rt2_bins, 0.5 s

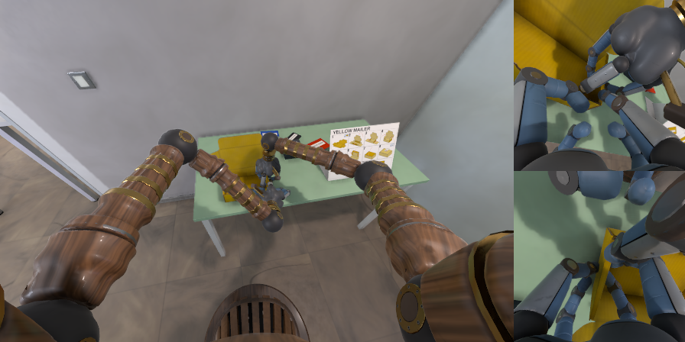R 719 -101 41, 0 0 -100, 43 90 0, 6, tips 0 -11 177, 33 2 172, 3 14 174, -31 -4 172. L 642 -104 80, 89 -8 -45, 45 -4 89, 24, tips 0 10 183, 34 0 132, 0 -34 132, -34 0 132. Base. Camera 112 -6 817, 66 -4 -75, -6 -100 0

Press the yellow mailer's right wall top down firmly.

0 128 128 128 128 128 128 255 128 128 128 128 128 128 128 128 128 128 128 128 127 128 126 128 128 128 245 128 121 124 128 128 128 128 128 128 128 128 128 128 128 128
